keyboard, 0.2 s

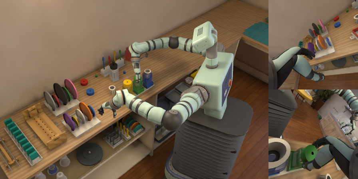R 24 1245 1453, 0 100 -1, 3 -1 -100, 52, tips 12 5 104, 21 69 105, 5 70 105. L -143 1160 1050, 0 100 0, 94 0 -34, 60, tips 13 -3 104, 20 -75 105, 6 -76 105. Base. Camera 1361, 0 68 73, 100 0 0

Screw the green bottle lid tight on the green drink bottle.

R> f1 s1 e12 x16 thumb 1 14 -1 index -1 -1 -1 middle 0 -1 -1
